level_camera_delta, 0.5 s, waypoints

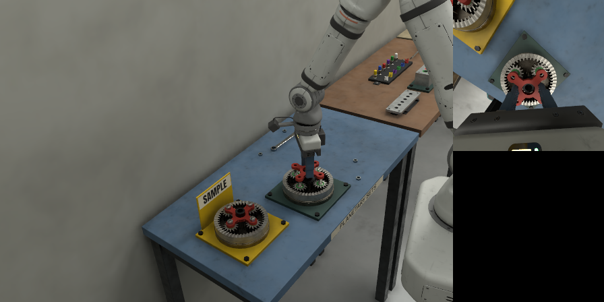R 148 727 1002, 0 100 0, -7 0 100, 42. Base. Camera 814, -6 54 84, 99 11 0

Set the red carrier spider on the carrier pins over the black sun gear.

R500520500500500500496 B500500500
